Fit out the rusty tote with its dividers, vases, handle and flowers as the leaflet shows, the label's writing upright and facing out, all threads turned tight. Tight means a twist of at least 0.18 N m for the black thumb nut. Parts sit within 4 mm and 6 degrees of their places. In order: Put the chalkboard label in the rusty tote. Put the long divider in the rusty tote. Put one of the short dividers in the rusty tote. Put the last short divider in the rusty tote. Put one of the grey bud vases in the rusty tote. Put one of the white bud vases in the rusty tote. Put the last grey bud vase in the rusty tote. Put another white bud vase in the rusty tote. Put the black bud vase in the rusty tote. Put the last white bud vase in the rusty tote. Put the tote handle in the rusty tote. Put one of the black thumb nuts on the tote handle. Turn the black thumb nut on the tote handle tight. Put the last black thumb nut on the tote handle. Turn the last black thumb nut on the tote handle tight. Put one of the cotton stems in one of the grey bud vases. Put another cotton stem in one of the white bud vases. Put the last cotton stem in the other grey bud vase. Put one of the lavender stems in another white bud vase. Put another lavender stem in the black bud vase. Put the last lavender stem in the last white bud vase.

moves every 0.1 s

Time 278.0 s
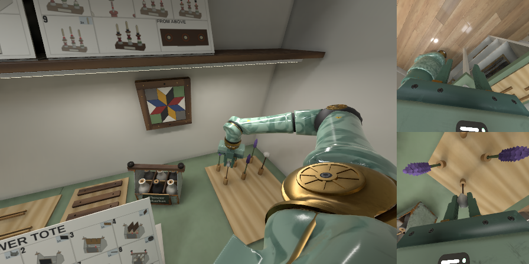C535 R539633364501600499595499469021e595550328 L352620178500600499425501566048e402549129 E455534

R501475500500500500497
R500469499500500500500
R493467500
R480468501
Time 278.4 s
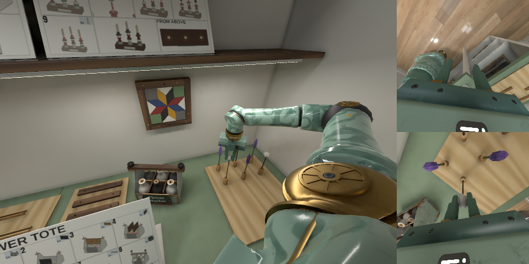C535 R538620365500600500595500469020e596548327 L352620178500600499425501566048e402549129 E455534

R466473502
R456479504
R450484506500500500497
R449486507
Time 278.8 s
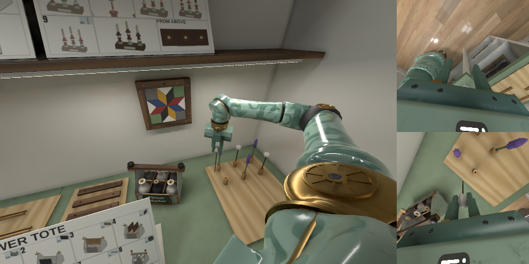C535 R520611366501600499595499470019e585553335 L352620178500600499425501566048e402549129 E455534

R449487508e455507522
R448489508
R448490508
R448491507
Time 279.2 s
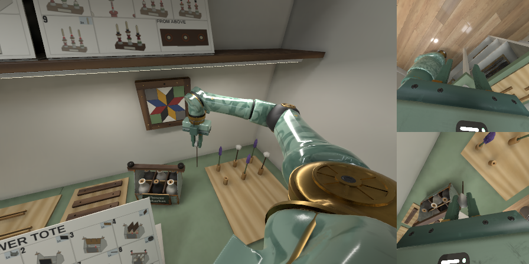C535 R498606370501600499595499470019e565556343 L352620178500600499425501566048e402549129 E455534

R448492506
R448493505
R448493503
R447493500
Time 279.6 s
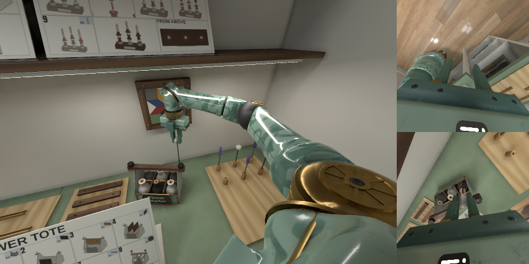C535 R475602372501600499595499470019e542554346 L352620178500600499425501566048e402549129 E455534

R448493497500499501500
R448493493
R450494489501500501500
R454494486
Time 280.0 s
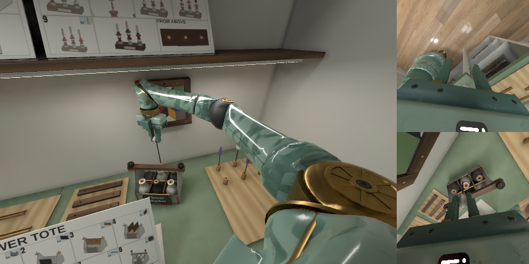C535 R453599369501600499595499470019e519551342 L352620178500600499425501566048e402549129 E455534

R463494487
R476496490
R487498494
R493499497
